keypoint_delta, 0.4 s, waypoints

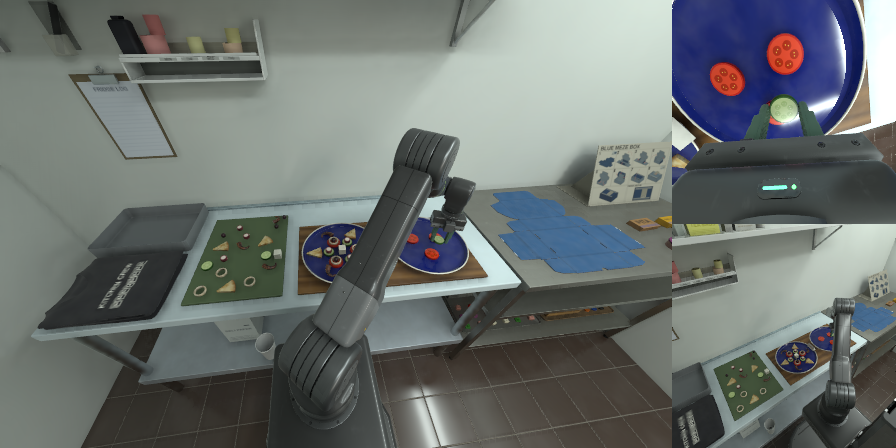R 406 635 615, -1 100 -1, 98 1 -22, 41. Base. Head -7 42. Camera 718, 0 67 74, 100 0 0

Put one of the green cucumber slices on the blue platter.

R522503506505500500496500502 B500500500 E501500
